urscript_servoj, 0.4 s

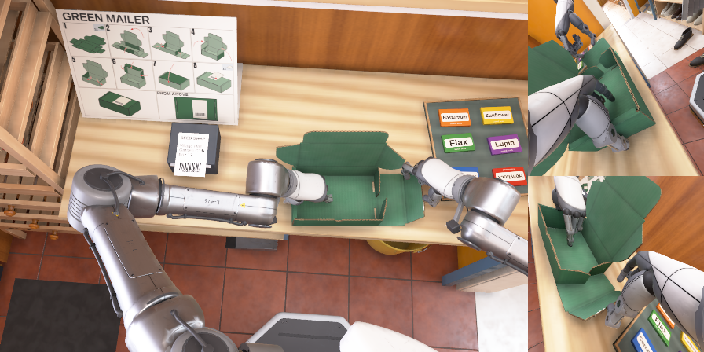R joints 21 57 -50 124 35 -48 26, 528 -189 77, 5 9 -100, 74 66 9, 31, tips 14 18 125, 16 85 126, 7 47 80, -11 44 71. L joints 55 50 -94 116 42 -30 13, 495 67 18, 7 2 -100, -16 99 1, 56, tips 11 -2 134, 16 -103 135, 7 -47 80, -11 -43 71. Torso joints 817. Base. Camera 128 144 1246, 33 3 -94, 7 -100 -1
servoj([0.3744, 0.9908, -0.8711, 2.1715, 0.6189, -0.8363, 0.4604]) # right
rq_move(178) # right
set_thumb([0.014, 0.018, 0.125]) # right
set_index([0.016, 0.085, 0.126]) # right
set_middle([0.007, 0.047, 0.080]) # right
set_ring([-0.011, 0.044, 0.071]) # right
servoj([0.9673, 0.8696, -1.6389, 2.0193, 0.7286, -0.5311, 0.2263]) # left
rq_move(116) # left
set_thumb([0.011, -0.002, 0.134]) # left
set_index([0.016, -0.103, 0.135]) # left
set_middle([0.007, -0.047, 0.080]) # left
set_ring([-0.011, -0.043, 0.071]) # left
set_torso([0.817])
set_base([0.000, 0.000, 0.0000])

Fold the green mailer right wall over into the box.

servoj([0.2248, 0.7802, -0.8655, 2.3414, 0.1493, -1.3256, 0.8820]) # right
rq_move(172) # right
set_thumb([0.014, 0.016, 0.125]) # right
set_middle([0.007, 0.047, 0.081]) # right
servoj([0.9776, 0.8482, -1.6553, 2.0017, 0.7398, -0.5636, 0.2282]) # left
rq_move(117) # left
set_index([0.018, -0.103, 0.136]) # left
set_base([0.000, 0.000, 0.0002])
